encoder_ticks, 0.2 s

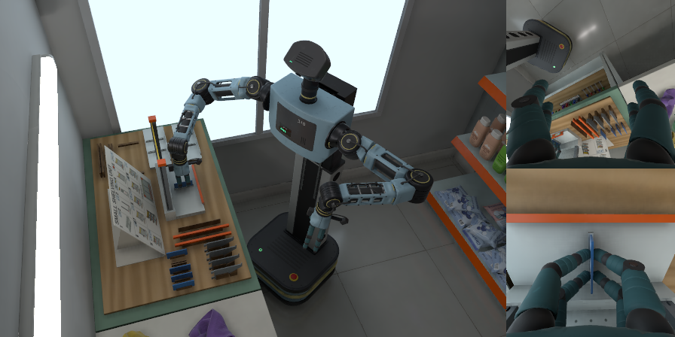R joints 40 66 -57 101 70 -78 -30, 441 -335 63, 2 3 -100, 48 87 4, 0, tips 18 -6 131, 19 10 131, -19 9 130, -19 -7 130. L joints 51 92 -46 132 98 -86 -111, 357 312 248, 7 -12 -99, 87 49 0, 112, tips 19 66 131, 19 -66 131, -19 -66 131, -19 66 131. Torso joints 769. Base. Camera 1224 806 1611, -50 -46 -73, -69 72 2
2504,2797,1399,3202,2844,1158,1712,0,18,-6,131,19,10,131,-19,9,130,-19,-7,130,2631,3099,1528,3545,3158,1072,787,112,19,66,131,19,-66,131,-19,-66,131,-19,66,131,769,0,0,2048

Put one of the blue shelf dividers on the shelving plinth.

2502,2797,1398,3202,2842,1161,1713,10,18,-14,131,19,16,131,-19,16,130,-19,-14,130,2632,3100,1529,3545,3158,1072,787,112,19,66,131,19,-66,131,-19,-66,132,-19,66,131,769,0,0,2048
